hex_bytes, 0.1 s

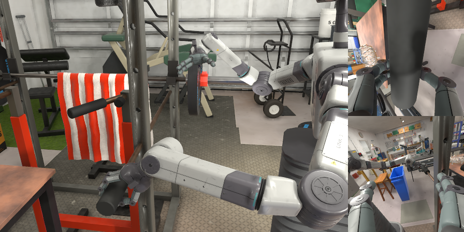R 89 274 1213, -16 15 -98, -96 19 19, 126, tips 0 -75 146, 12 74 147, -12 74 147. L -196 543 698, -72 68 12, 67 73 -11, 37, tips 0 26 145, 12 -28 146, -12 -28 146. Camera 1485, -1 38 93, 100 2 0

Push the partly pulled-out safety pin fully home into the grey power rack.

8008008008008008000008008008008008008008008008008487FE802800800800D358008008008008187F88008187F8
